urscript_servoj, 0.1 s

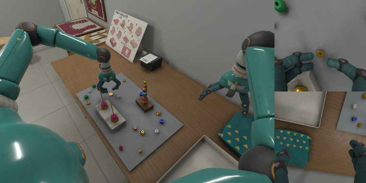R joints 117 71 -66 68 97 -107 -65, 595 -343 224, 0 1 -100, 0 100 1, 126, tips 0 -75 146, 12 74 147, -12 74 147. L joints 131 65 -112 102 -72 66 19, 521 195 46, 0 1 -100, 81 -59 -1, 25, tips 0 21 129, 12 -21 131, -12 -20 131. Torso joints 385. Base. Camera 135 -301 642, 56 43 -71, 59 -80 -2
servoj([2.0421, 1.2470, -1.1586, 1.1816, 1.6944, -1.8742, -1.1352]) # right
rq_move(0) # right
set_thumb([0.000, -0.075, 0.146]) # right
set_index([0.012, 0.074, 0.147]) # right
set_middle([-0.012, 0.074, 0.147]) # right
servoj([2.2920, 1.1413, -1.9589, 1.7735, -1.2628, 1.1448, 0.3324]) # left
rq_move(205) # left
set_thumb([0.000, 0.021, 0.129]) # left
set_index([0.012, -0.021, 0.131]) # left
set_middle([-0.012, -0.020, 0.131]) # left
set_torso([0.385])
set_base([0.000, 0.000, 0.0000])

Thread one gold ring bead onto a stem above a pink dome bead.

servoj([2.2463, 1.1184, -1.9668, 1.7671, -1.2979, 1.1009, 0.3487]) # left
rq_move(210) # left
set_thumb([0.000, 0.019, 0.129]) # left
set_index([0.012, -0.018, 0.131]) # left
set_middle([-0.012, -0.017, 0.131]) # left
